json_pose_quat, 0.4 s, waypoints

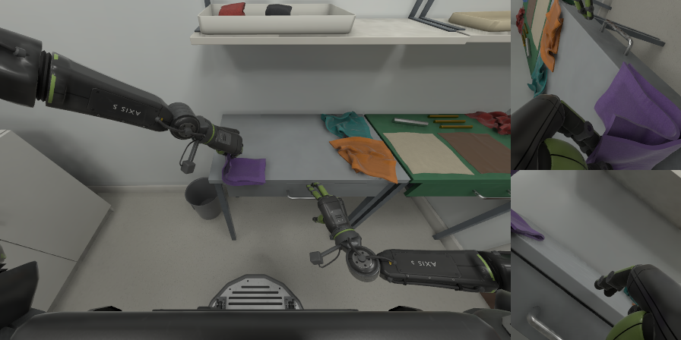R 391 -201 755, 67 13 -74, 72 13 68, 96, tips 15 -12 123, 24 106 124, 6 106 125, -10 40 66, -21 39 60. L 518 86 866, 50 11 -86, 0 99 13, 2, tips 15 -35 126, 24 -51 126, 8 -52 127, -10 -43 56, -22 -42 51. Base. Head 0 50. Camera 98 -1 1280, 64 0 -77, 0 -100 0
{"right": {"position": [0.391, -0.201, 0.755], "rotation": [0.231, 0.597, 0.715, 0.281], "gripper": 0.096, "thumb": [0.015, -0.012, 0.123], "index": [0.024, 0.106, 0.124], "middle": [0.006, 0.106, 0.125], "ring": [-0.010, 0.040, 0.066], "little": [-0.021, 0.039, 0.060]}, "left": {"position": [0.518, 0.086, 0.866], "rotation": [0.258, 0.015, 0.964, 0.062], "gripper": 0.002, "thumb": [0.015, -0.035, 0.126], "index": [0.024, -0.051, 0.126], "middle": [0.008, -0.052, 0.127], "ring": [-0.010, -0.043, 0.056], "little": [-0.022, -0.042, 0.051]}, "base": [0.000, 0.000, 0.000], "head": [0.000, 0.870]}

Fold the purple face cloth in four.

{"right": {"rotation": [0.232, 0.597, 0.715, 0.280], "middle": [0.006, 0.107, 0.125]}, "left": {"position": [0.519, 0.059, 0.868], "rotation": [0.254, 0.040, 0.955, 0.150], "gripper": 0.000, "thumb": [0.017, -0.056, 0.119], "index": [0.021, -0.041, 0.122], "middle": [0.006, -0.042, 0.122], "ring": [-0.010, -0.044, 0.056], "little": [-0.021, -0.041, 0.051]}}
